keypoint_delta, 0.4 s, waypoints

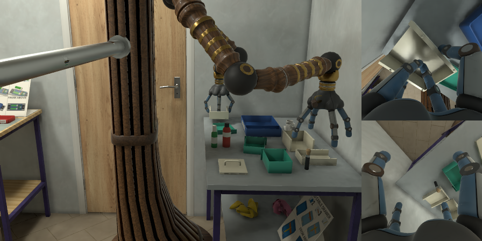R 562 439 1329, 0 100 0, -4 0 100, 195, tips 0 -110 179, 109 0 179, 0 109 179, -109 0 179. L 251 578 2261, 1 100 0, 100 -1 -8, 117, tips 0 68 178, 8 0 181, 0 -68 179, -4 0 181. Base. Camera 1460, 0 28 96, 100 1 0

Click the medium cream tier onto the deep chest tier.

R500500499500501501500500501 L541463448475502462523500536t500462489i448500453m500554481r550500455 B500500500
